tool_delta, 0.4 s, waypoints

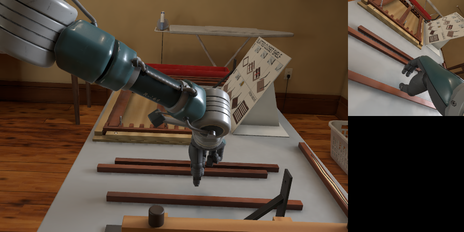R 73 411 656, -1 100 0, 12 0 99, 26, tips 15 26 124, 24 67 125, 6 67 126, -10 40 66, -22 39 59. Base. Camera 464, 2 38 93, 100 -5 0

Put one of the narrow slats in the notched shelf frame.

R478468508500500488501t500500500i500500500m500500500r500500500l501500500 B500500500
